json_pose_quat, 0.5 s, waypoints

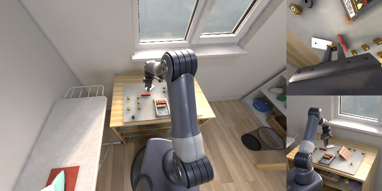R 532 264 75, 0 1 -100, -100 -6 0, 19. Base. Head 15 55. Camera 11 173 724, 55 15 -82, 26 -97 0
{"arm": {"position": [0.532, 0.264, 0.075], "rotation": [0.003, -0.729, 0.684, 0.001], "gripper": 0.019}, "base": [0.000, 0.000, 0.000], "head": [0.260, 0.958]}

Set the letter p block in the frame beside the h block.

{"arm": {"position": [0.461, 0.142, 0.085], "rotation": [0.000, -0.795, 0.607, 0.001], "gripper": 0.010}}
